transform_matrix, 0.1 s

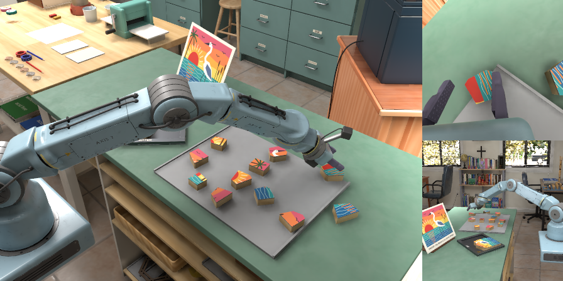R 741 -465 69, 54 -54 -64, -70 -71 1, 65. Base. Camera -91 -781 754, 58 56 -59, 69 -73 -1
matrix: 0.460 -0.702 0.544 0.741 -0.446 -0.713 -0.541 -0.465 0.767 0.006 -0.641 0.069; gripper: 0.065
base: 0.000 0.000 0.000

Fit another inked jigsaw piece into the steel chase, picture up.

matrix: 0.457 -0.698 0.552 0.742 -0.442 -0.717 -0.539 -0.465 0.771 0.003 -0.636 0.065
